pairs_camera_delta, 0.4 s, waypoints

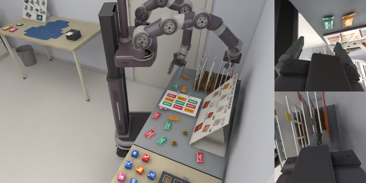R 610 -179 1341, 27 34 90, 90 25 -37, 14. L 277 -126 1529, -35 92 14, 59 34 -74, 94. Base. Camera 1016, -5 -75 -66

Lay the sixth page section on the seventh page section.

R: position x=+9 y=+4 z=+21 rotation rx=+0.0 ry=-0.1 rz=+0.0 | L: position x=+0 y=+0 z=+0 | base forward=+0 left=+0 turn_left=+0.0
